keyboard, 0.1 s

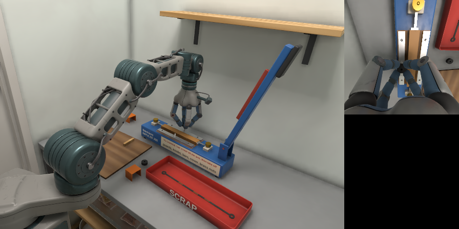R 84 473 886, -1 100 0, -100 -1 -9, 19, tips 0 -19 156, 19 0 156, 0 19 156, -19 0 156. Base. Camera 587, 3 44 90, 100 -6 0

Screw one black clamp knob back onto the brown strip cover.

> f2 x15
